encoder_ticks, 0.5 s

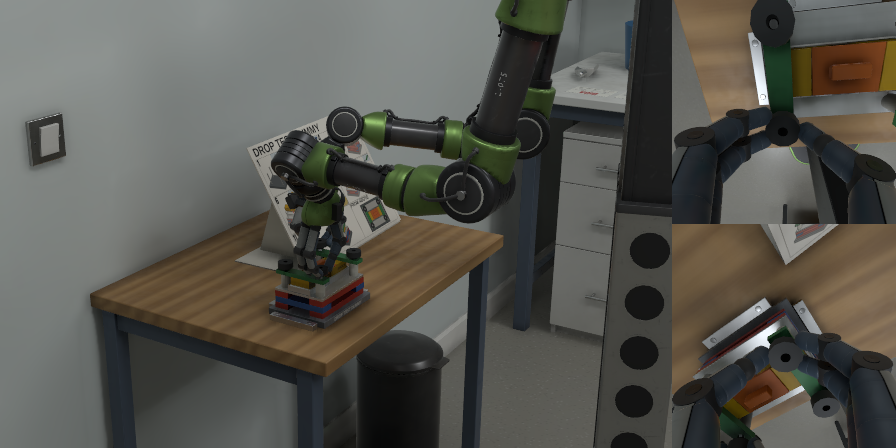R joints -12 2 95 21 -65 144, 508 -95 115, -4 -3 -100, -71 -70 5, 20, tips 0 -20 145, 12 18 146, -12 17 146. L joints -17 7 89 38 -100 84, 464 42 115, 3 3 -100, -46 -89 -4, 21, tips 0 20 145, 12 -19 146, -12 -17 146. Torso joints 822. Base. Camera -44 1783 848, 25 -91 -34, -96 -26 0
1907,2067,3127,2286,1304,3688,20,0,-20,145,12,18,146,-12,17,146,1858,2124,3060,2478,907,3009,21,0,20,145,12,-19,146,-12,-17,146,822,0,0,2048

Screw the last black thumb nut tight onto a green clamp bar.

1932,2088,3099,2405,1201,3435,27,0,-24,145,12,22,146,-12,22,146,1860,2090,3100,2476,1039,3201,28,0,24,145,12,-23,147,-12,-21,147,822,0,0,2048
